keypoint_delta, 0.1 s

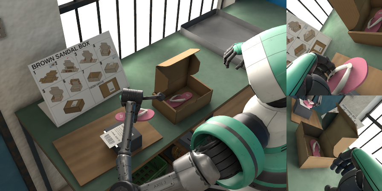R 424 875 1129, -26 97 -1, -97 -26 -3, 35, tips 15 22 124, 21 72 125, 4 72 126, -13 72 122, -27 75 109. L -31 900 843, -1 100 -1, 10 -1 -100, 44, tips 15 -15 124, 21 -75 125, 4 -74 126, -13 -71 121, -28 -90 109. Base. Camera 1867, 0 69 73, 100 -1 0

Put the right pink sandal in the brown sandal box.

R500500500t500499500m500500500r500500500l500500500 L539503512507500515493500483t500483497i500508499m500506498r500502499l500500500 B500500500
